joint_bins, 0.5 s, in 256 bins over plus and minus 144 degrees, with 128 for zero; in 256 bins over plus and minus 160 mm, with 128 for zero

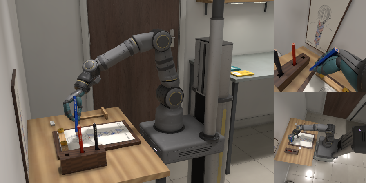R joints -5 5 -7 111 52 38 -35, 506 98 149, -4 47 -88, 99 13 3, 3, tips 13 30 105, 18 48 106, 4 42 104. Torso joints 429. Base. Camera 639 1172 613, -32 -89 -32, -94 34 -1

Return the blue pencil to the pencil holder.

113 137 125 115 100 127 163 0 128 128 128 128 128 128 128 128 128 128 128 128 128
